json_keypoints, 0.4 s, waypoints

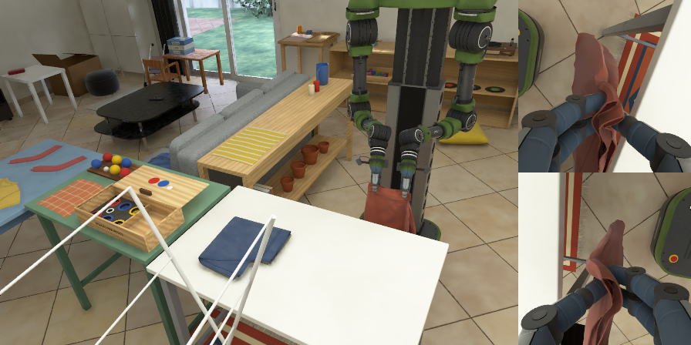R 473 5 886, 14 4 -99, -96 -24 -14, 0, tips 0 -5 145, 12 10 148, -12 11 148. L 465 127 885, 20 4 -98, 96 20 21, 0, tips 0 7 145, 12 -8 147, -12 -6 148. Base. Camera 1857 409 1852, -69 -50 -52, -54 84 -9
{"right": {"points": [456.8, 0.9, 1004.4, 482.7, 7.6, 887.0, 463.5, 2.8, 884.2], "thumb": [0.0, -5.0, 145.2], "index": [11.5, 10.2, 148.0], "middle": [-11.5, 10.8, 147.7]}, "left": {"points": [440.7, 121.7, 1002.1, 474.8, 128.6, 886.8, 455.6, 124.6, 882.6], "thumb": [0.0, 7.3, 144.8], "index": [11.5, -7.8, 147.0], "middle": [-11.5, -6.4, 147.5]}, "base": [0.0, 0.0, 0.000]}

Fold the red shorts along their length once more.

{"right": {"points": [504.2, 1.3, 993.2, 529.2, 6.6, 875.5, 509.9, 2.0, 873.0], "thumb": [0.0, 25.8, 124.8], "index": [11.5, -17.0, 133.3], "middle": [-11.5, -15.4, 133.7]}, "left": {"points": [494.3, 122.5, 990.9, 527.2, 129.2, 875.2, 508.0, 125.1, 871.3], "thumb": [0.0, -22.0, 125.9], "index": [11.5, 16.8, 133.5], "middle": [-11.5, 20.0, 132.4]}}
